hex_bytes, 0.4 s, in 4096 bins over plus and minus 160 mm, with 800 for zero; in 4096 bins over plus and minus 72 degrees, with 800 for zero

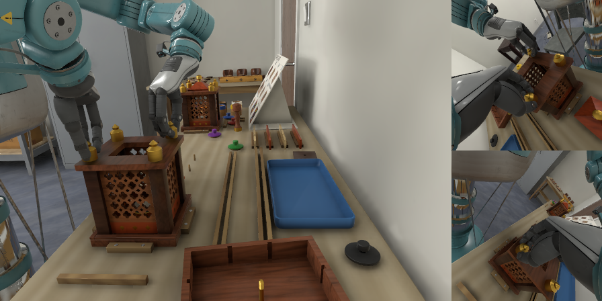R -237 153 461, 0 100 -1, -15 1 99, 17, tips 15 31 124, 24 63 126, 6 63 125. L -116 154 568, 0 100 1, 36 -1 93, 17, tips 16 -31 124, 25 -63 125, 6 -63 125. Base. Camera 1153, -2 34 94, 100 5 0

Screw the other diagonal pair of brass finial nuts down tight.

81380A804805807D4BFBE8008008008008008008008008007F17F67FB7FF7FFD50FB7800800800800800800800800800800800800
